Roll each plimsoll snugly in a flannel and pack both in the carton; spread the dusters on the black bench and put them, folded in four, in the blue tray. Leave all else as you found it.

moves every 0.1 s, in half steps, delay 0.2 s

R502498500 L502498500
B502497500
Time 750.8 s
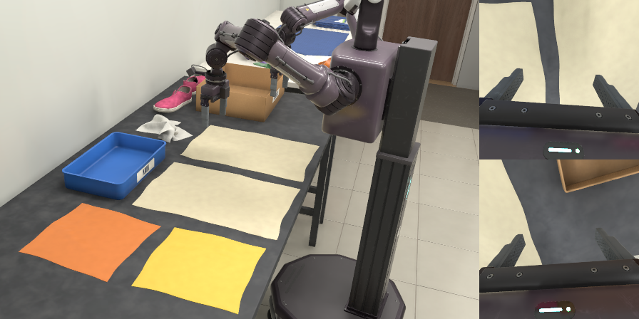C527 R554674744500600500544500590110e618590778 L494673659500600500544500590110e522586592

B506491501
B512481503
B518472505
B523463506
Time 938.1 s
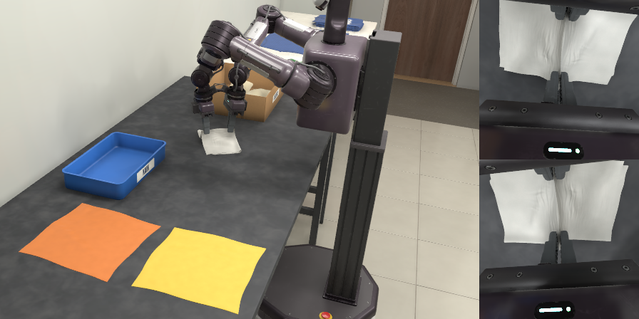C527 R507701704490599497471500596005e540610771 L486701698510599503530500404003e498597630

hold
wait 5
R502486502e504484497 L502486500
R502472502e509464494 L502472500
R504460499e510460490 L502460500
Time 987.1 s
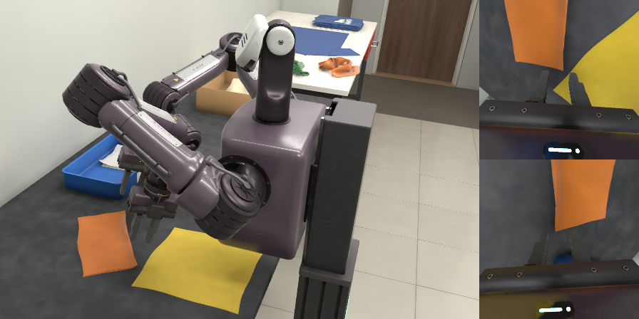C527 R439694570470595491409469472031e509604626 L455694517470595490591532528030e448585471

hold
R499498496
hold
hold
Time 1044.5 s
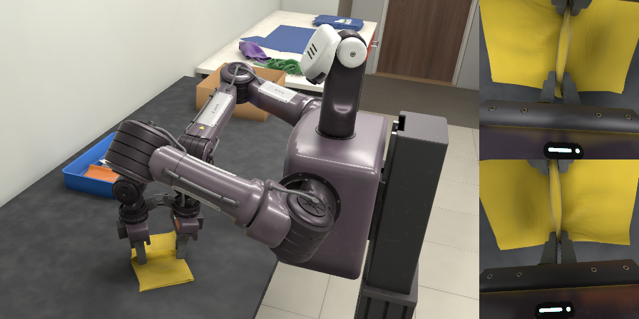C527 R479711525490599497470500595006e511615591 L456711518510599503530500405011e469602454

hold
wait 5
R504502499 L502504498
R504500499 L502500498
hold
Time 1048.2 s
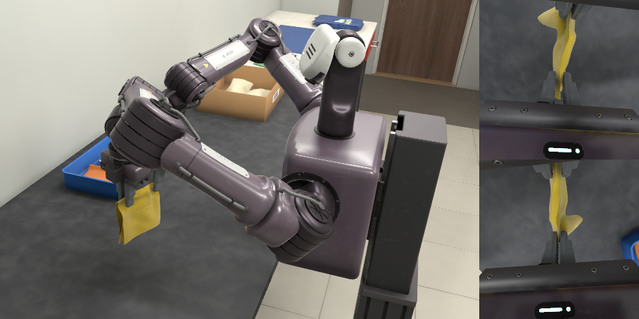C527 R462668535484599496418489557003e525586590 L448668518496599514582511443011e476586438

R464492515503474506500 L484494503503474506500
R470496514503480504500e489512496 L489496504503480504500
R480498510503486504500e489510496 L494498503502486502500
L498498500
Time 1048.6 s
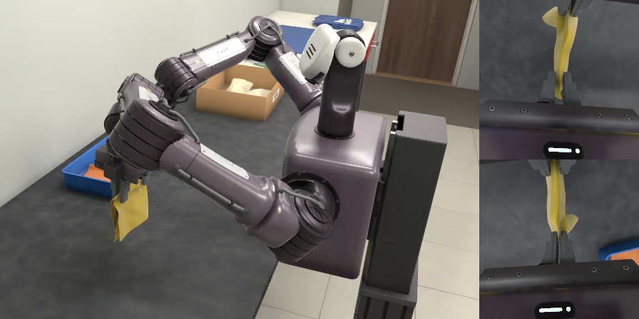C527 R453666540481598495408484536003e525584588 L444666518489598515592516464011e476586437

R500498500500498502500
hold
hold
hold
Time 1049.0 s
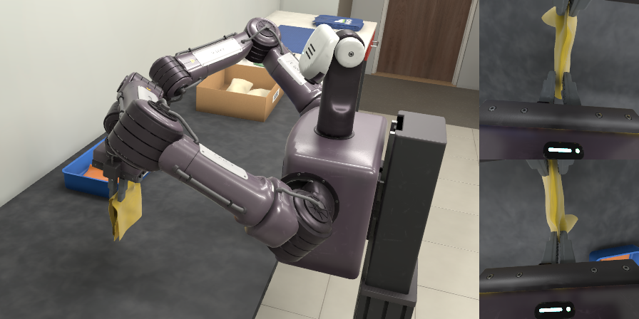C527 R450666541480598495406482530003e524585588 L443666519487598515594517470011e476587437

hold
R502500502
hold
hold
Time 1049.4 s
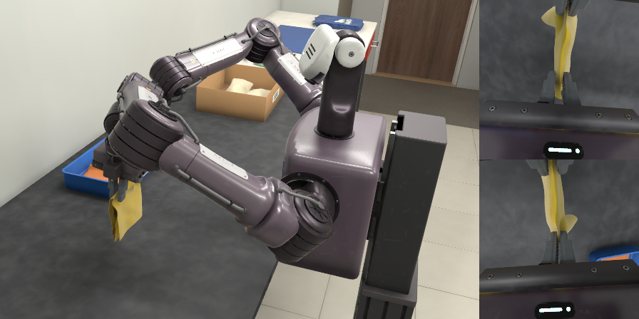C527 R450666541480598495406482530003e524585588 L443666519487598515594517470011e476587437

L502500500
hold
hold
hold
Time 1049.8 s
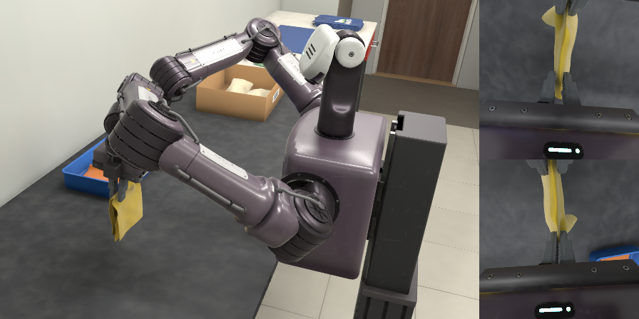C527 R450666541480598495406482530003e524585588 L443666519487598515594517470011e475587437

hold
hold
hold
hold
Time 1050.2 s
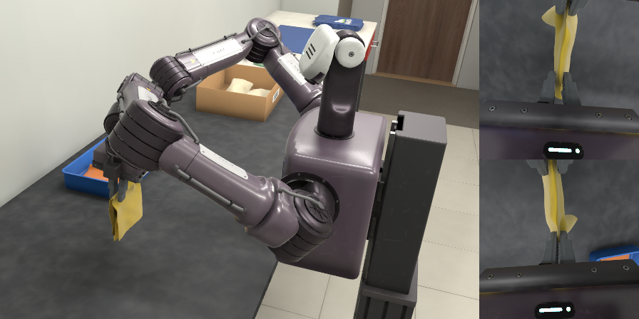C527 R450666541480598495406482530003e524585588 L443666519487598515594517470011e475587438

hold
B501497500
B503491500
B506482500
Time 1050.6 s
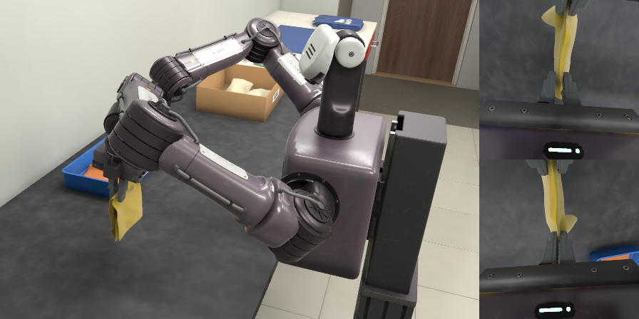C527 R450666541480598495406482530003e524585588 L443666519487598515594517470011e475587438

R503500507 B509473500
R504500509 B511465500
B513458500
L504498501 B515452500
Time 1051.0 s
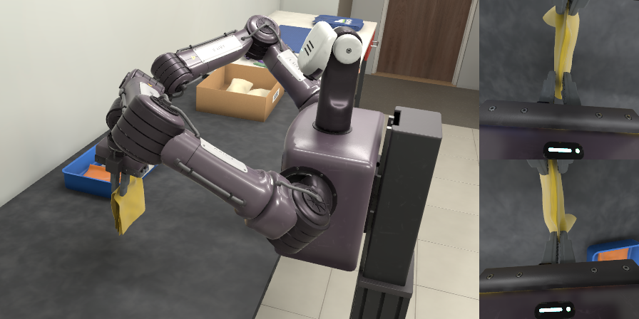C527 R450666550480598496406482530003e524585596 L443666528487598516594517470011e475587445

B517446500
B518442500
B519439500
B520437500
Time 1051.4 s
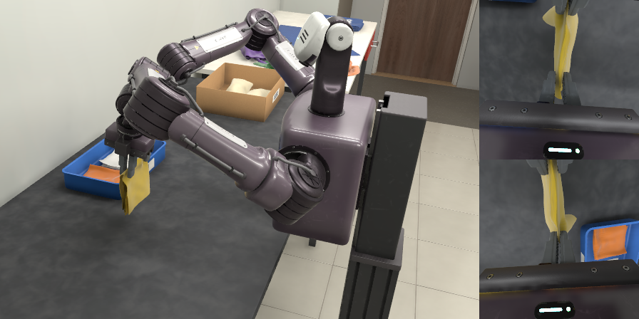C527 R450666574480598495406482530003e524585617 L443666551487598516594517470011e476587467

B521435500
B521435500
B520436500
B519438499
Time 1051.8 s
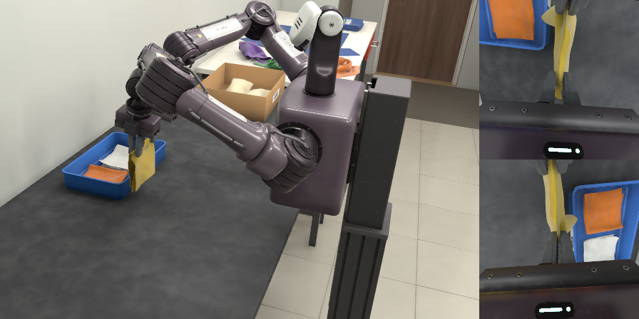C527 R450666604480598495406482530003e524585647 L443666581487598516594517470011e476587496

B518441500
B517446500
B516451500
B514457500
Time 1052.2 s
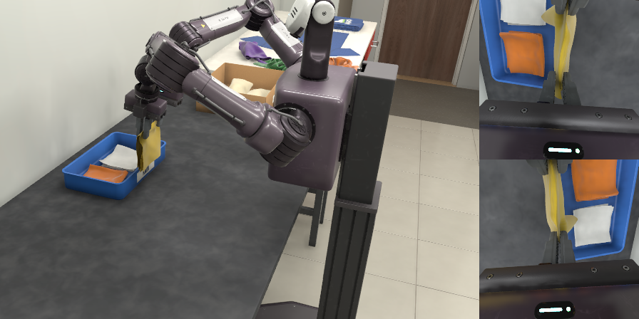C527 R450666632480598495406482530003e525585676 L443666610487598515594517470011e476587525

B512464500
B509472500
B506480500
B503488500
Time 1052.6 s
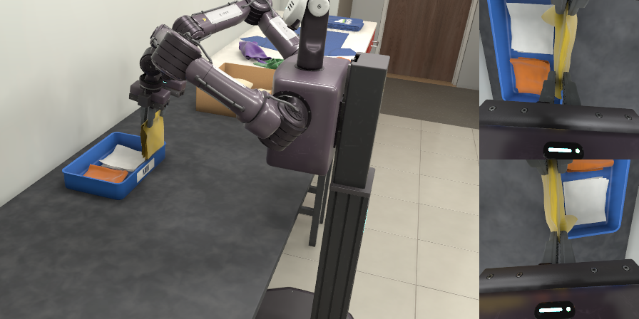C527 R450666652480598495406482530003e525585696 L443666629487598515594517470011e476587545

hold
L501498496
hold
hold
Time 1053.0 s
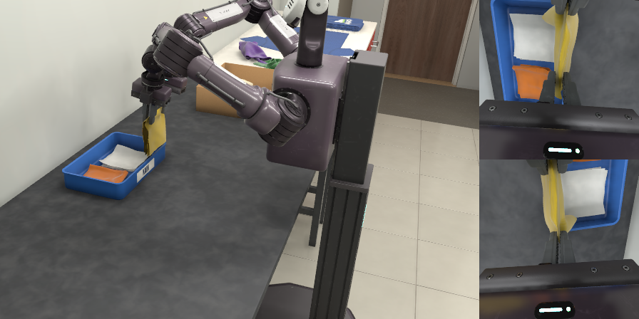C527 R451666656480598495406482530003e525585702 L444666633487598515594517470011e476587551

R502500502500500498500
hold
R502498502
R502498500
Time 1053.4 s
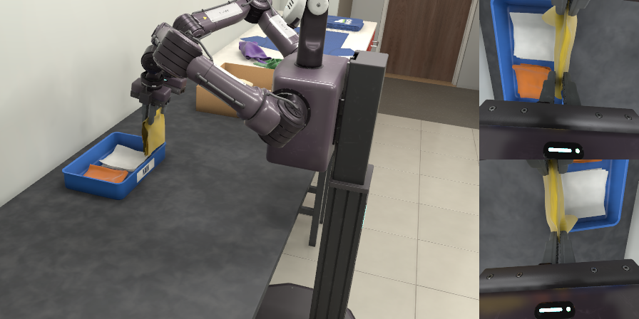C527 R450666655481598495406483530003e525585702 L443666633487598515594517470011e476587551

hold
hold
hold
hold
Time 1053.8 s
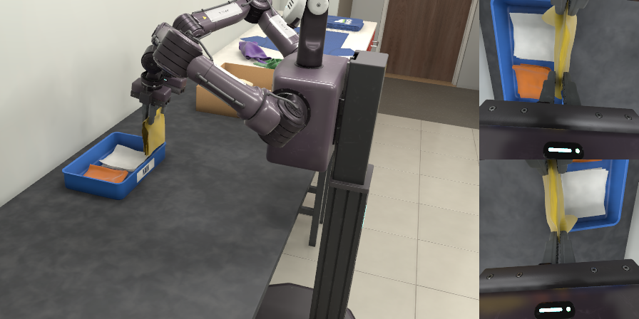C527 R450666655481598495406483530003e525585702 L443666633487598515594517470011e476587552

R498498500 L498498500
R475498509501500504500 L475498509501500504500
R448498518504500509500 L448498518502500510500
R424498527505500515500 L423498525505500515500
R410498530505500517500 L408498530505500517500
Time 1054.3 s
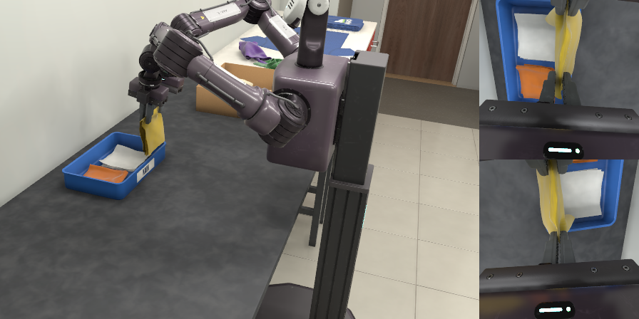C527 R446666657479598496407481530003e524586701 L439666634485598516593519470011e476587553

R406496530506500519500e470514469 L406496530506500519500e495512546
R410496530506500519500e471514467 L410496528506500519500e496514544
R414496529505500517500 L414494527505500517500e495520546
R416498528505500517500 L415498526505498517500e491526551
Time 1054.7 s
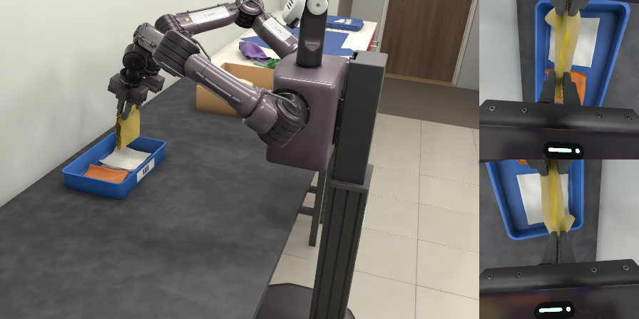C527 R426666663467594500410469529003e518588696 L419666641473594519590532471011e474589561

R416500528505500515500 L415502525505500515500e492532553
R422504527505500513500 L421504523505500513500
R443510519504500511500 L440508516504500511500
R464516513504500509500 L463516509504500509500
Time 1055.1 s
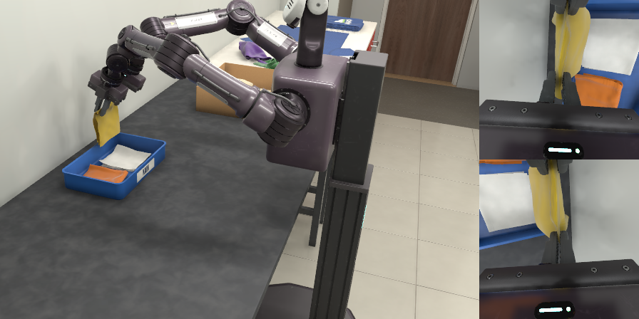C527 R407666670457590503414458528003e512593689 L400666647463590523586542472011e473594571

R481528508503500507500 L482530503502500508500
R494542503501500506500 L492542500
R504548501e488538512 L504548497
R514546497500500500500 L513548495
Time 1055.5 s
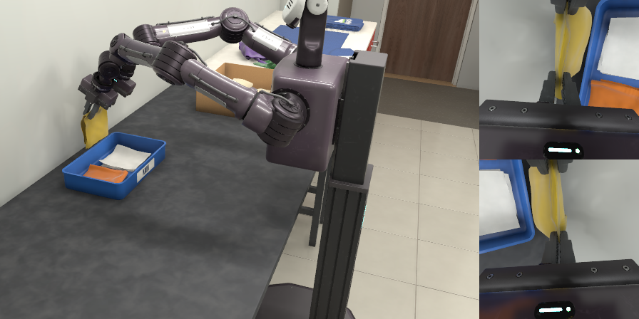C527 R399672672452587505416452526003e507599685 L392672650458587524584548473011e472600575

R529544492500500498500 L527542491
R540540488500500498500 L540540486500500498500
R546536487500500498500 L548536483499498496500
R548534487499500496500 L550536482499500496500e495502483
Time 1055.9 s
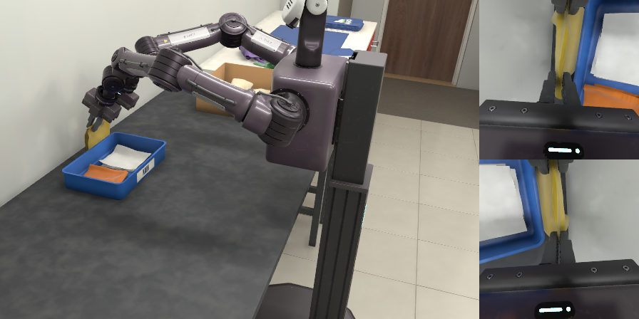C527 R403682671452588504416453527003e507604690 L396682649458587524584548473011e470603573

R550532486499500494500 L550532484499500496500
R552530484499500494500 L550528482497500494500
R554524484 L552524482
R552520486500500498500 L552520482499500496500
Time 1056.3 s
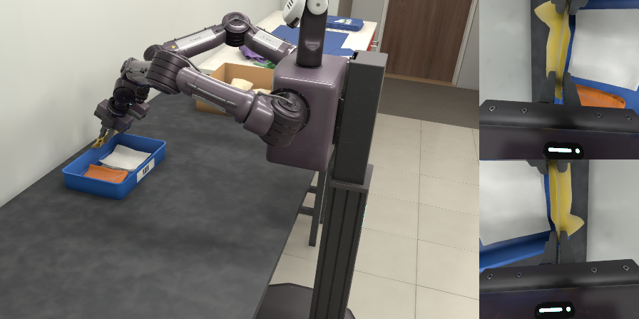C527 R413690668455589504415455527003e509604696 L406690645460589524585545473011e468603567

R548518487499500496500 L548518485
R546518487e506500509 L546518485500500498500
R542518488500500498500e505498507 L542520486497500496500
R539520489500500498500 L538520487
